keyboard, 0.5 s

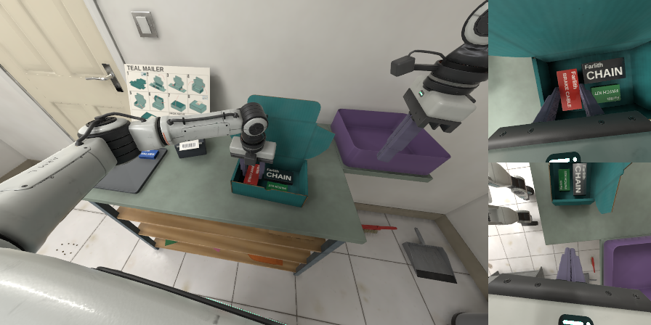R 353 285 291, 0 100 0, 40 0 91, 0. L 32 468 381, 4 99 16, 97 0 -24, 48. Base. Head 14 47. Camera 512, 0 73 68, 100 0 0

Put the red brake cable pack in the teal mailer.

R> z30 L> f22 z11
